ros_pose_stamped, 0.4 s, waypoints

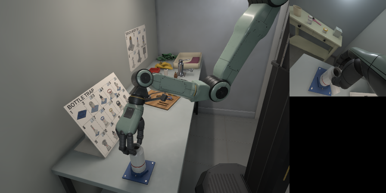R 606 282 138, 0 0 -100, 46 89 0, 34, tips 18 29 149, 31 82 150, 8 83 149, -13 49 71. Base. Camera 487 779 617, 11 -88 -47, -99 -7 -10
pose: {position: {x: 0.6058, y: 0.2818, z: 0.1381}, orientation: {x: -0.238, y: -0.971, z: -0.001, w: 0.003}}
gripper: {position: 0.0343}
thumb: {thumb_x: 0.0183, thumb_y: 0.0292, thumb_z: 0.1487}
index: {index_x: 0.0306, index_y: 0.0820, index_z: 0.1498}
middle: {middle_x: 0.0080, middle_y: 0.0832, middle_z: 0.1494}
ring: {ring_x: -0.0134, ring_y: 0.0491, ring_z: 0.0712}
base: {forward: 0.0000, left: 0.0000, turn_left: 0.000}

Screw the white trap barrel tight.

pose: {position: {x: 0.6058, y: 0.2820, z: 0.1375}, orientation: {x: -0.507, y: -0.862, z: 0.002, w: 0.001}}
gripper: {position: 0.0193}
thumb: {thumb_x: 0.0208, thumb_y: 0.0352, thumb_z: 0.1477}
index: {index_x: 0.0306, index_y: 0.0805, index_z: 0.1497}
middle: {middle_x: 0.0078, middle_y: 0.0801, middle_z: 0.1485}
ring: {ring_x: -0.0134, ring_y: 0.0505, ring_z: 0.0689}
